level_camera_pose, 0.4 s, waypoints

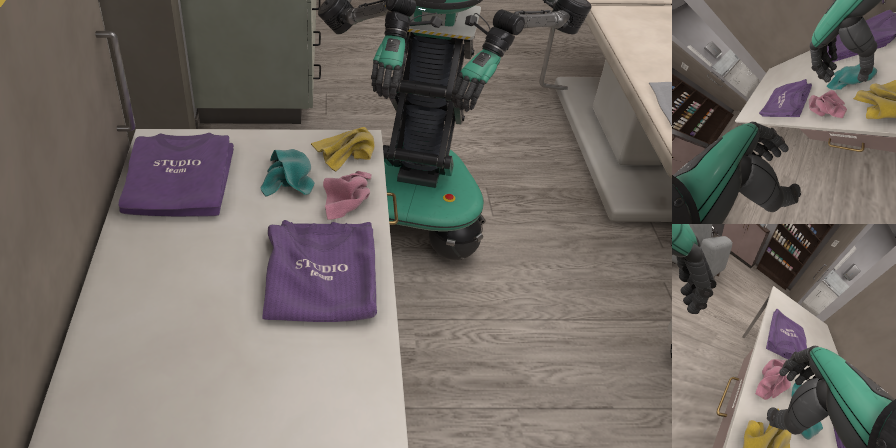R 162 1087 1758, -3 100 -7, -25 -8 -96, 50, tips 15 15 125, 21 79 125, 4 80 125, -13 80 122, -27 82 109. L 354 1084 1704, -6 100 -5, 70 7 71, 50, tips 15 -15 124, 21 -79 125, 4 -79 125, -12 -80 122, -27 -82 109. Base. Camera 2139, 1 67 74, 100 -1 0
R541772690497600493475492404050t500500500i500500500m500500500r500500500l500500500 L588771676494600495570507571050t500500500i500500500m500500500r500500500l500500500 B500500500

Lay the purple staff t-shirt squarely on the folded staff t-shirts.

R540772690497600493475492403049t500499500l500501500 Lm500499500l500499500 B513451521
